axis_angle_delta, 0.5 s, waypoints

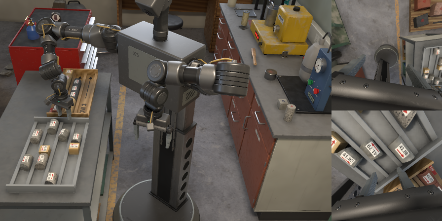R 276 -442 928, -1 0 -100, 19 -98 0, 53. L 384 246 1242, 0 0 -100, 34 -94 0, 110. Base. Camera 1143 855 2128, -64 -47 -61, -62 78 5

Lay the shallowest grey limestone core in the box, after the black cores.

right position: 5.1 4.6 -1.7; rotation: 0.00 -0.01 1.00 24.4; gripper: 6.1
left position: 0.1 0.1 -0.1; rotation: -0.44 0.90 0.07 0.1
base: 0.0 0.0 0.0
